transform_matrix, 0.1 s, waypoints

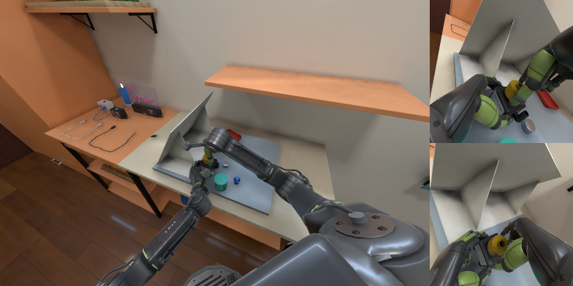R 519 -200 106, 1 1 -100, 97 -23 0, 37, tips 15 11 124, 15 82 125, 7 44 74, -10 40 66, -21 39 59. L 508 -186 56, 48 -77 -42, -85 -53 1, 60, tips 15 -11 124, 24 -87 125, 6 -86 126, -10 -43 56, -22 -42 51. Base. Head -25 42. Camera 98 -37 607, 67 -31 -67, -42 -91 0
right matrix: 0.227 0.974 0.007 0.519 0.974 -0.227 0.011 -0.200 0.012 0.004 -1.000 0.106; gripper: 0.037; thumb: 0.015 0.011 0.124; index: 0.015 0.082 0.125; middle: 0.007 0.044 0.074; ring: -0.010 0.040 0.066; little: -0.021 0.039 0.059
left matrix: 0.226 -0.850 0.475 0.508 -0.355 -0.526 -0.773 -0.186 0.907 0.006 -0.421 0.056; gripper: 0.060; thumb: 0.015 -0.011 0.124; index: 0.024 -0.087 0.125; middle: 0.006 -0.086 0.126; ring: -0.010 -0.043 0.056; little: -0.022 -0.042 0.051
base: 0.000 0.000 0.000
head: -0.432 0.736

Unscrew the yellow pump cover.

right matrix: 0.557 0.831 -0.001 0.518 0.831 -0.557 0.005 -0.199 0.003 -0.004 -1.000 0.105; gripper: 0.038; thumb: 0.016 0.011 0.124; index: 0.015 0.083 0.125; middle: 0.007 0.044 0.073; ring: -0.010 0.039 0.066
left matrix: 0.233 -0.851 0.470 0.508 -0.356 -0.524 -0.774 -0.186 0.905 0.013 -0.425 0.056; gripper: 0.046; thumb: 0.020 -0.057 0.111; index: 0.021 -0.061 0.121; middle: 0.006 -0.062 0.120; ring: -0.011 -0.043 0.056
base: 0.000 0.000 0.001
head: -0.421 0.735
